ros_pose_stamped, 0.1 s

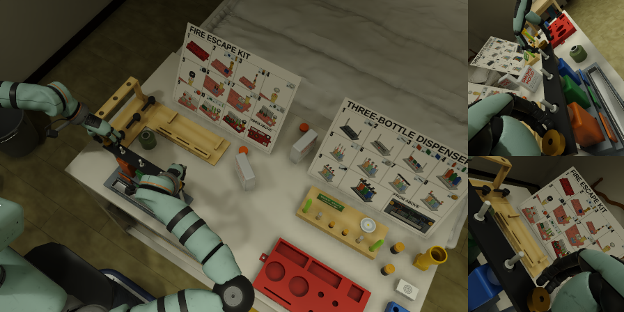R 504 -132 186, -1 -1 -100, 97 24 -1, 32, tips 12 17 105, 20 61 105, 5 62 105. L 504 124 184, 0 1 -100, -40 92 1, 34, tips 13 -17 105, 20 -63 105, 5 -63 105. Base. Camera 237 -497 1192, 38 25 -89, 54 -84 0
right_pose: {position: {x: 0.5045, y: -0.1316, z: 0.1855}, orientation: {x: 0.618, y: 0.786, z: -0.006, w: 0.001}}
right_gripper: {position: 0.0323}
right_thumb: {thumb_x: 0.0125, thumb_y: 0.0165, thumb_z: 0.1046}
right_index: {index_x: 0.0204, index_y: 0.0612, index_z: 0.1053}
right_middle: {middle_x: 0.0054, middle_y: 0.0616, middle_z: 0.1049}
left_pose: {position: {x: 0.5039, y: 0.1240, z: 0.1841}, orientation: {x: 0.203, y: -0.979, z: -0.006, w: 0.001}}
left_gripper: {position: 0.0337}
left_thumb: {thumb_x: 0.0134, thumb_y: -0.0165, thumb_z: 0.1046}
left_index: {index_x: 0.0201, index_y: -0.0628, index_z: 0.1054}
left_middle: {middle_x: 0.0048, middle_y: -0.0627, middle_z: 0.1054}
base: {forward: 0.0000, left: 0.0000, turn_left: 0.000}

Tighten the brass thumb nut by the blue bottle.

right_pose: {position: {x: 0.5053, y: -0.1320, z: 0.1852}, orientation: {x: 0.434, y: 0.901, z: -0.003, w: 0.001}}
right_gripper: {position: 0.0318}
right_thumb: {thumb_x: 0.0127, thumb_y: 0.0167, thumb_z: 0.1047}
right_index: {index_x: 0.0204, index_y: 0.0613, index_z: 0.1053}
right_middle: {middle_x: 0.0054, middle_y: 0.0618, middle_z: 0.1049}
left_pose: {position: {x: 0.5043, y: 0.1230, z: 0.1851}, orientation: {x: 0.406, y: -0.914, z: -0.002, w: -0.002}}
left_gripper: {position: 0.0332}
left_thumb: {thumb_x: 0.0133, thumb_y: -0.0159, thumb_z: 0.1046}
left_index: {index_x: 0.0204, index_y: -0.0620, index_z: 0.1054}
left_middle: {middle_x: 0.0048, middle_y: -0.0621, middle_z: 0.1058}
base: {forward: -0.0001, left: 0.0000, turn_left: 0.000}
